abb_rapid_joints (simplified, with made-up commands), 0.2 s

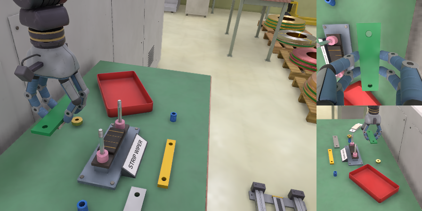R joints 22 33 94 0 52 -22, 852 -218 121, 0 0 -100, 100 0 0, 33, tips 19 -24 146, 18 25 146, -18 25 146, -18 -24 146. Torso joints 340. Base. Camera 578 185 433, 12 -83 -54, -98 -19 6
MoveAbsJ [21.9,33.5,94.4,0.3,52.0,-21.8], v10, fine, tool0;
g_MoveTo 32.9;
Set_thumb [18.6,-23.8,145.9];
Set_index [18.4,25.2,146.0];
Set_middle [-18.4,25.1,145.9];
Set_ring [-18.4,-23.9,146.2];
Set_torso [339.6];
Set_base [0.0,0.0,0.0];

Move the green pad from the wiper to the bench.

MoveAbsJ [21.9,37.7,96.8,0.5,45.1,-22.0], v300, fine, tool0;
g_MoveTo 18.0;
Set_thumb [18.5,-0.1,136.1];
Set_index [18.4,-9.5,130.2];
Set_middle [-18.4,-9.6,130.1];
Set_ring [-18.4,11.6,129.3];
